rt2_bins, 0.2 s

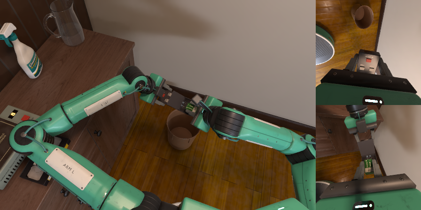R 472 216 936, 48 56 -68, 87 -19 46, 25. L 539 338 855, 37 -45 -81, 87 -15 47, 59. Camera 33 201 1639, 49 16 -85, 33 -94 1

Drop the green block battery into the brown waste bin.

0 132 110 113 135 134 120 255 128 128 128 128 128 128 142
